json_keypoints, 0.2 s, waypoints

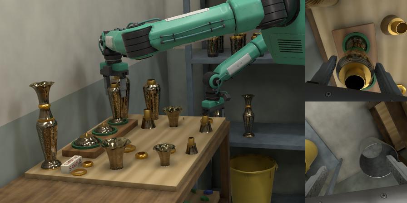R 561 -127 746, 0 0 -100, 0 100 0, 110. L 677 353 984, 0 1 -100, -100 -4 0, 72. Base. Camera -692 1599 1394, 67 -71 -24, -74 -67 -6
{"right": {"points": [560.8, -127.0, 866.2, 561.1, -191.7, 746.0, 560.6, -61.7, 746.3]}, "left": {"points": [677.0, 351.6, 1103.7, 631.4, 351.0, 983.5, 723.6, 354.4, 983.9]}, "base": [0.0, 0.0, 0.000]}

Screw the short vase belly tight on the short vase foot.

{"left": {"points": [677.3, 352.5, 1103.4, 637.2, 331.2, 983.1, 718.5, 374.7, 983.7]}, "base": [0.0, -0.2, 0.000]}
